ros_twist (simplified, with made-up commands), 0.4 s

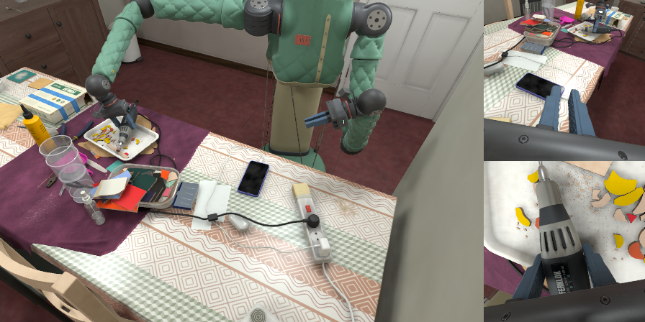R 503 -775 37, 0 29 -96, 1 -96 -29, 49. L 612 -32 214, 10 -91 -40, -99 -8 -7, 13. Camera 1434 -178 847, -69 -7 -72, -11 99 0

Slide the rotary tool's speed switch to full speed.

right_twist: {linear: {x: -0.002, y: 0.001, z: 0.037}, angular: {x: 0.00, y: 0.00, z: 0.00}}
right_gripper: {position: 0.039}
left_twist: {linear: {x: 0.001, y: -0.002, z: 0.001}, angular: {x: 0.00, y: 0.00, z: 0.00}}
left_gripper: {position: 0.000}
